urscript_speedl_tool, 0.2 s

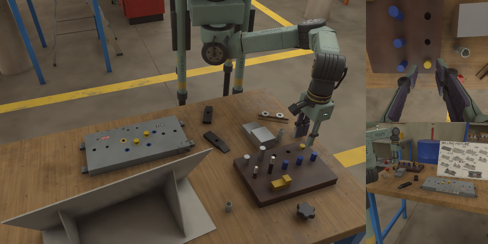R 366 651 689, 0 100 0, -31 0 95, 34. Base. Camera 731, -2 65 76, 100 2 0

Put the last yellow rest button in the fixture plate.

speedl(in_tool([-0.003, 0.002, 0.088, 0.00, 0.00, 0.00]), a=5)
rq_move(183)
set_base([0.000, 0.000, 0.00])
